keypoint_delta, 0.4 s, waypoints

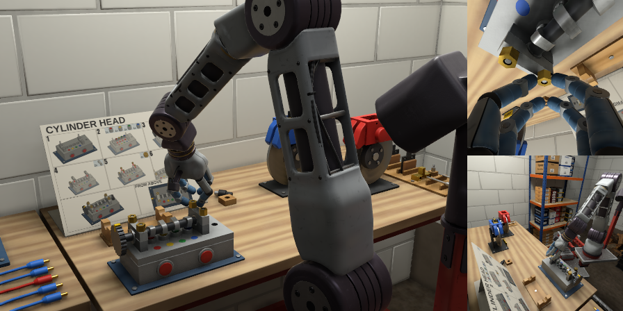R -95 452 1106, 12 88 47, -97 0 24, 16, tips 18 -17 147, 18 15 147, -18 10 147, -18 -8 147. Base. Camera 591, 0 30 95, 100 1 0

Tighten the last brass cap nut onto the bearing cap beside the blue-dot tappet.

R493500503504500493538500492t500512494i500482491m500480490r500520490 B500500500
